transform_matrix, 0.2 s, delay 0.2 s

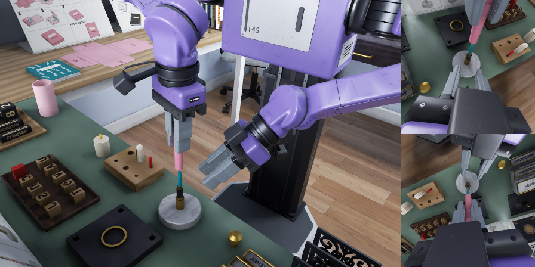R 557 45 186, 0 0 -100, 29 96 0, 14. L 510 82 97, 57 -48 -67, -64 -77 0, 32. Base. Camera 925 370 528, -67 -50 -55, -61 79 3
right matrix: -0.958 0.288 -0.003 0.557 0.288 0.958 0.004 0.045 0.004 0.003 -1.000 0.186; gripper: 0.014
left matrix: 0.514 -0.641 0.570 0.510 -0.427 -0.767 -0.478 0.082 0.744 0.002 -0.668 0.097; gripper: 0.032
base: 0.000 0.000 0.000

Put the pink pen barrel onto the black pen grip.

right matrix: -0.794 -0.608 -0.002 0.557 -0.608 0.794 0.001 0.045 0.001 0.002 -1.000 0.186; gripper: 0.000
left matrix: 0.514 -0.641 0.570 0.510 -0.426 -0.767 -0.479 0.082 0.744 0.003 -0.668 0.097
